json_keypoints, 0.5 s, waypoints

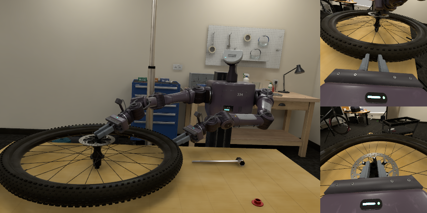R 646 -761 152, 55 -74 -39, -80 -60 1, 21. L 528 -408 89, 34 -86 -37, -93 -37 0, 25. Camera 1668 -571 491, -98 6 -20, 5 100 5
{"right": {"points": [580.0, -672.8, 199.4, 662.1, -749.1, 151.9, 629.3, -773.7, 152.3]}, "left": {"points": [487.5, -304.9, 134.0, 507.4, -416.7, 89.0, 549.3, -400.2, 89.0]}}

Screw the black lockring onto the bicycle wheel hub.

{"right": {"points": [612.1, -655.3, 199.1, 671.5, -751.4, 151.5, 623.2, -767.7, 151.4]}, "left": {"points": [487.4, -306.7, 133.1, 507.3, -418.4, 88.1, 549.3, -401.8, 88.1]}}
